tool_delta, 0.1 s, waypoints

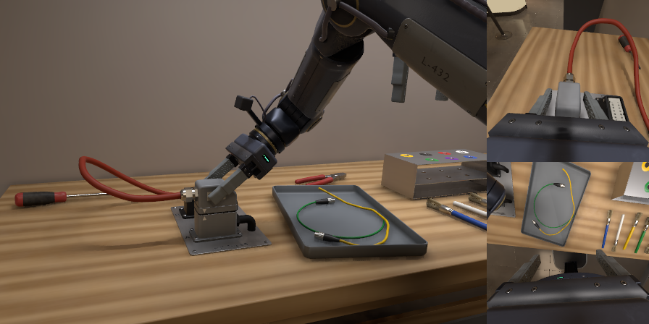R 312 45 677, 0 100 0, 86 0 51, 110. L -53 225 664, -73 64 -25, -33 0 94, 61. Camera 1167, 1 25 97, 100 -2 0

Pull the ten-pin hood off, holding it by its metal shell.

R499500500 L500500509499500500500
